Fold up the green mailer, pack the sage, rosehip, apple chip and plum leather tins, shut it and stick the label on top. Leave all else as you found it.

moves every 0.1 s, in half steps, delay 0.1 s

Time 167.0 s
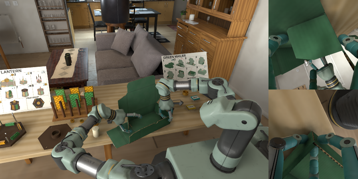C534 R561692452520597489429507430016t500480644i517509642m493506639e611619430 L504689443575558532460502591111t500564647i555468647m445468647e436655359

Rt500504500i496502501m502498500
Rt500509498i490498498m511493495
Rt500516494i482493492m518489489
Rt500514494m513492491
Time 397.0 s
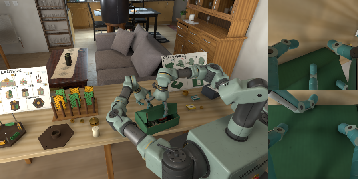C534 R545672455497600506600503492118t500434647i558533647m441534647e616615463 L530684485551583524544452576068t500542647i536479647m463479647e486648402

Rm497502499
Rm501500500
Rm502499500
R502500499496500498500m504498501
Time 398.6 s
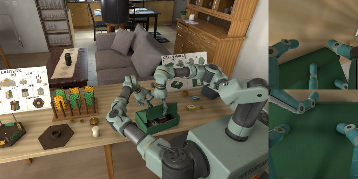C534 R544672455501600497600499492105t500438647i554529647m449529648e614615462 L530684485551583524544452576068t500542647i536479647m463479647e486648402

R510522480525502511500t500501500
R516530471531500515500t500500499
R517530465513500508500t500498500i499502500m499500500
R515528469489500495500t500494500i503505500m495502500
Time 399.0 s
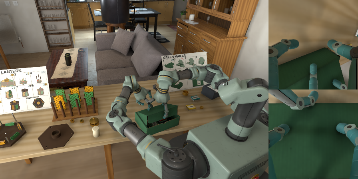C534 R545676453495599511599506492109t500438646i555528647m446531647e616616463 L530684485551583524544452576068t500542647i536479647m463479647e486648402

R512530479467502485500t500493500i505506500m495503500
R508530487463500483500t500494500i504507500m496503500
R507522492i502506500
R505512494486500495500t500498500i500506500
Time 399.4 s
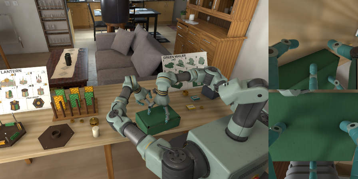C534 R547680449502600496600497491123t500430647i562532646m440535647e615620463 L530685485551583524544452576068t500542647i536479647m463479647e487648402

Ri499505501m500499500
Ri498505501m500499500
Ri497505501
Rt500501500
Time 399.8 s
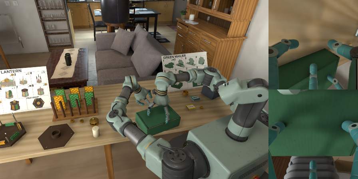C534 R547680449503600493600496492126t500429646i563536646m439534647e615620463 L530684484551583524544452576068t500542647i536479647m463479647e486648402

Rt500504501i495500501m503499501
Rt500508501i490495502m509495501
Rt500513502i483490503m515492502
Rt500515501i481489502m516491501 L494480502m501500500
Rt500508501i486492502m507496501 L478442511498500504500
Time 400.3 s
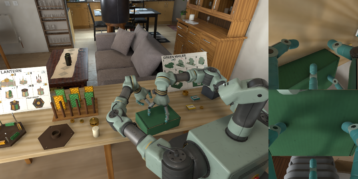C534 R547680449503600493600496492114t500434647i559534647m447530648e615621463 L530684485551583524544452576068t500542647i536479647m463479647e486648402

R500500490508500504500t500499500i494496500m498501500 L456412500496500508500t500498500i497501500m503501500
R495492476527500513500t500495500i499500500m493504500 L435408468493500518500t500492499i490506498m510506498
R487490462547500523500t500493499i502501500m492505499 L419424430489500523500t500499500i499501500m502501500
R476494453558500529500i505503499m492504498e476482491 L414436407486500528500t500491498i489506497m512507497
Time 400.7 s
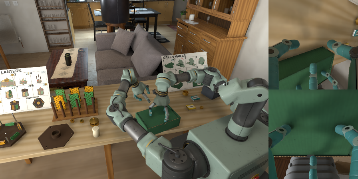C534 R547681448502600498600498491100t500439648i550529648m452528649e615620463 L524674485547585522546455577061t500539646i533481646m467481647e486638403

R470500462552500527500t500493499i509505499m491506498e463490487 L419448396481488529500t500499501i500500501m499499501
R473504490533500518500m493504499 L434468392477464529500t500497500i496502500m504502500
R479500518 L446486393472440530500t500501501i503499502m497498501
R485500533 L457498390468428531500
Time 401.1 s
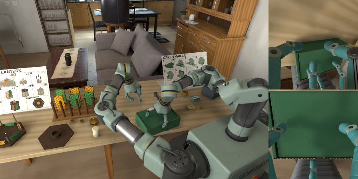C534 R542680443487595528599515493119t500432647i558534647m442534647e610617461 L509665468531594516546470583051t500535646i528483646m472484646e474627393

R484498536 L461500390468424531500t500499500i499501500m501501500e467476455
R486498535 L463502388468424531500t500495499i493504498m507504498
R487498529 L469502404472434526500t500498500i497501500m502501500
L481500440482458516500i501499500m498499500
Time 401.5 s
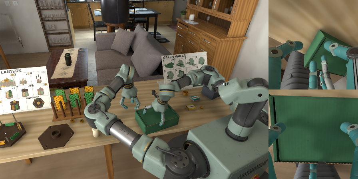C534 R539680449487595529598516493123t500431647i560535647m439535647e610618461 L501665449508599508509492599047t500533646i527485646m473485646e466623383

R499498508 Lm496498501
L501498494497496502500t500501500
hold
hold
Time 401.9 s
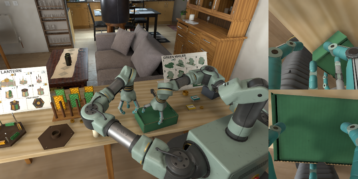C534 R538680452487595529598516493123t500431647i560535647m439535647e610618461 L498665441501600501491499600049t500533647i528484646m472484646e465621380

Rm502500500
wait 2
Rm502499500
L506498501
hold
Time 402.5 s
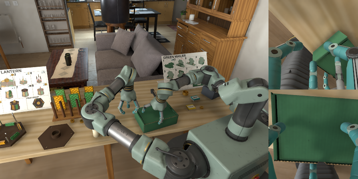C534 R538680452486595529598516493123t500430647i560535647m440535646e610618461 L498665442500600500491500600049t500533646i528484646m471484646e465621381

hold
hold
R522468503493512498500t500502500i499499500
R543440508486526495500t500505501i495497501m508496502
R563422521479534495500t500516501i481489501m521488501
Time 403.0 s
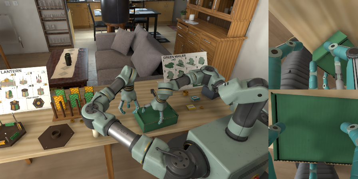C534 R538680452487595529598516492122t500431647i560535647m440534646e611617462 L498666442500600500491500600050t500533646i528484646m471484646e465621381

R571428532478536497500t500521501i473485500m528484500
R578446539478534497500t500497499i503502499m497501499
R585458542479532495500t500496499i504502499m494503499
R591470540479530495500t500493499i512507499m487508499
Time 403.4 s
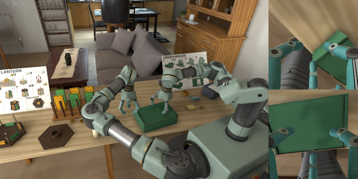C534 R551667457495598517594511468091t500442648i545526648m456525648e624611464 L498666442500600500491500600050t500533646i528484646m471484646e465621381

R596472539478532497500t500501499i502501498m496502499
R596474539478532497500t500501500i501501499
R590476535480530497500
R563482526486520498500t500501500
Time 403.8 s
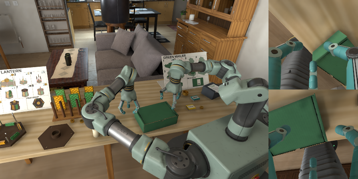C534 R565663463499600506588504452101t500441647i550529647m449529647e636610465 L498666442500600500491500600050t500533646i528484646m471484646e465621381

hold
hold
hold
hold
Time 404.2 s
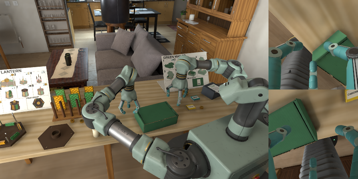C534 R573661466499600500583501445100t500442647i550529647m449529647e644610465 L498666442500600500491500600050t500533646i528484646m471484646e465621381

hold
hold
B498497499
B492489494
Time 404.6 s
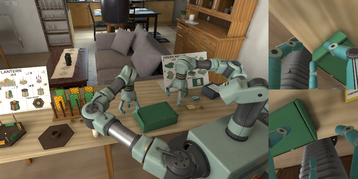C534 R573661466500600500583500445100t500442647i550529647m449529647e643610464 L498666442500600500491500600050t500533646i528484646m471484646e465621381

B484478488
B476467482
B469458477
B463451473
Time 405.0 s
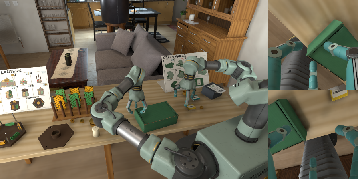C534 R594661464500600500581500441100t500442647i550529647m449529647e665610459 L517666443501600500496500600050t500533646i528484646m471484646e482621384

B461448472
B462449472
B465453474
B470460477
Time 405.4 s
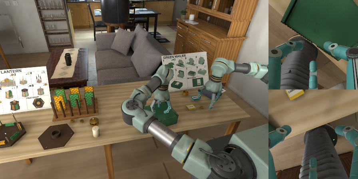C534 R629661458499600500576501435100t500442647i550529647m449529647e698610447 L551665443500600500504500600050t500533646i528484646m471484646e510621387

B477469483
B485480489
L492500499
hold
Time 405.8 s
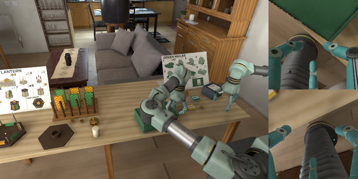C534 R644661454499600500573501432100t500442647i550529647m449529647e711610442 L566665442500600500507500600050t500533646i528484646m471484646e522621387

hold
hold
hold
hold
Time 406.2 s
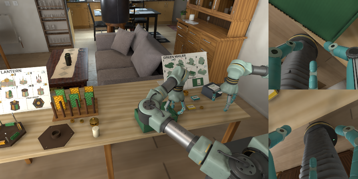C534 R642662454500600500573500432100t500442647i550529647m449529647e712610441 L565666442501600500507500600050t500533646i528484646m471484646e523621387

hold
hold
hold
hold
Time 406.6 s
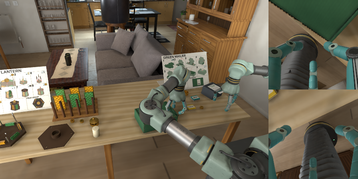C534 R643661454500600500573500432100t500442647i550529647m449529647e712610441 L565665442500600500507500600050t500533646i528484646m471484646e523621387

hold
R504498499501500502500i499499500m501500500 L494496499m501500500
R515498517505500506500t500503500i496498500m504498500 L459496508506490501500t500498499i497502499m503502499
R528498534511498512500t500510500i487492500m513493500 L417494519511482502500t500493499i492505498m508505498
R537498547515498517500t500504500i497498500m504498500 L386492527514474502500t500498500i497501500m503502500
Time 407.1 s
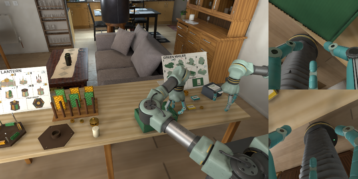C534 R643661455499600501573501432098t500442647i549529647m450528647e713610441 L563665443500600501506499600048t500533646i528484646m472484646e522621387

R539498550516498518500t500502500i496497500m504498500 L376492527515474504500t500492498i491505497m510505497
R541498552517498520500t500512498i484491497m516491497 L374492528515472504500t500501501i502499501m498498501
R541498552517498520500t500501500i498499500m502499500 L374492528515472504500t500502501m498498501
R541498552517498520500t500502500i499500500m501499500 L374492528517472503500t500502501i504498502
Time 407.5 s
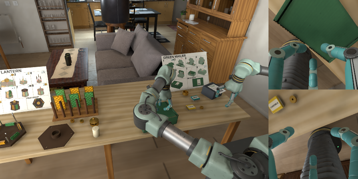C534 R650662465487599511573517434069t500454646i535520646m464521646e726614438 L540664449498599510489490599036t500527646i522487645m478487645e515621378

R541498552517498520500t500500501i505503501 L374492528517474503500t500501500i502499501m498499501
R542498554516498518500t500503500m499501500 L377492528517474503500t500496499i495503499m504503499
R542498554516500518500t500504500i499499500m501499500 L384492528515474504500t500499500i499500500m500501500
R541500552516500518500i495497500m505498500 L409492522512480503500t500495499i494504498m506504498
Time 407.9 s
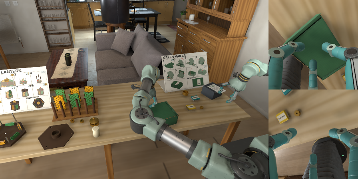C534 R656661473477596519572530437074t500454647i539523647m462522646e734618436 L521664453495598518476482595039t500528646i524486646m476486646e513622375

R541502552517498520500t500510498i486492497m514492497 L438494513508486504500t500501501i502499501m499499501
R541502552517498520500t500502500i498499500m502499500 L469496505t500501501i502499501
R542504551517498520500t500512498i488493497m512493497
R541504552517498520500t500502501i502501502m498501502
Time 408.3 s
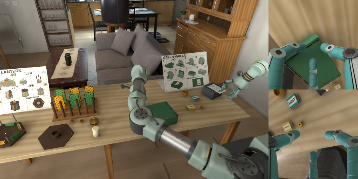C534 R663662484466589528568545441058t500461646i531518646m469518645e744625431 L508663457492597522467476591037t500527647i523487646m477487646e513622375

R541508552517498520500t500505499i493496499m507496499
R538508552517498520500t500500501i503501502m497501502
R539508553517500520500t500506499i493496498m507496498
R538508552517500520500t500501501i501500501m499500501
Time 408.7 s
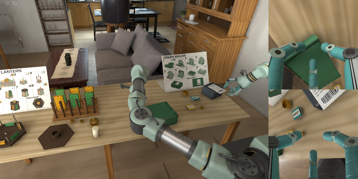C534 R669663492457583535563556446048t500466646i527516646m473515646e748629428 L508663457491597522467476591038t500527647i524487646m477486647e513622375

R541506552517498520500t500503500i494497499m506497499
R541508552516498518500t500512496i484491494m516491494
R539508550516498518500t500504501i498499501m501499501
R535506548515500517500t500499501i501501501m498501501
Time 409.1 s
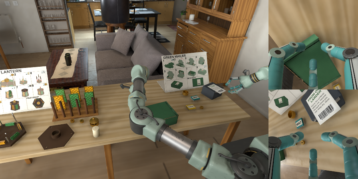C534 R676665503446573543556569454027t500475644i517510643m483510643e753636424 L508663457491597522467476591038t500527647i524487646m477486647e513622375

R532506541513500515500t500497502i507504503m493504503
R522502526510500510500
R511500512506500505500m498501501
hold
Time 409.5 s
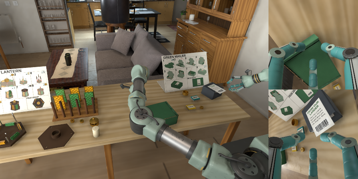C534 R681666510441565548550576459037t500473646i523513646m477513646e754639423 L508663457491597522467476591038t500527647i524487646m477486647e513622375

hold
hold
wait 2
R496496495 L499496496
hold
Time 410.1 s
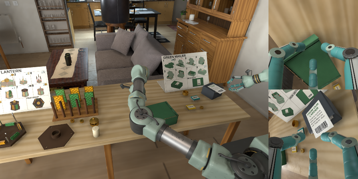C534 R681666510441564548550577459038t500473646i523513646m477513646e754639423 L508663457491597522467476591038t500527647i524487646m477486647e513622375

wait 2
L499498498
R499498498
R499504498501500502500t500499500
R501530494507498510500t500503499i496498499m504498499
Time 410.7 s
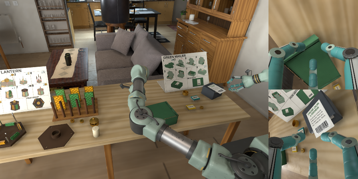C534 R681666510441564548550577459038t500473646i523513646m477513646e754639423 L507663457491597522467476591038t500527647i524487646m477486647e513622375

R502562489515498517500t500503500i498499500m502499500
R505586486519498523500t500502499i498499499m503499499
R504590492521500525500t500505499i494496498m507496498
R491572514514500519500t500499500i500500501m500500501
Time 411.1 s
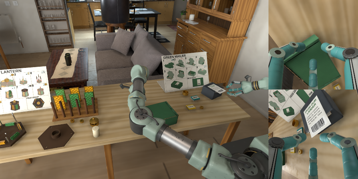C534 R681676509434554552543584466032t500475645i521512645m480512646e757646419 L507663457491597522467476591038t500527647i524487646m477486647e513622375

R477550537508500511500t500502500i497498499m503498499 L500498497
R467524549t500500501i501500501m500500501
R469510545t500502501i499499501
R478498528t500500501i502501501m498501501
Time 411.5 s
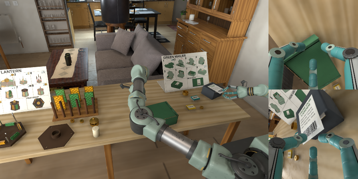C534 R677685515431547554537588471027t500477646i518510645m482510646e753655420 L507663457491597522467476591038t500527647i524487646m477486647e513622375

Rt500503499i496498498m504497498
Rt500502500i499500500m500500501
Rt500503499i496498499m504498499
Rt500501501i500500501m500500501
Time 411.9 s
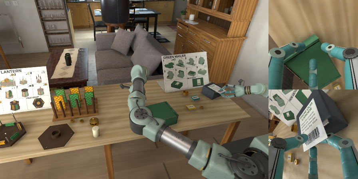C534 R675685518431547555537588471024t500479646i517510645m483510646e749656423 L508663457491597522467476591038t500527647i524487646m477486647e513622375

Rt500503501i498499501m503498501
Rt500503501i498499501m503498501
Rt500505500i497498501m504498500
Rt500505500i496498500m505497500
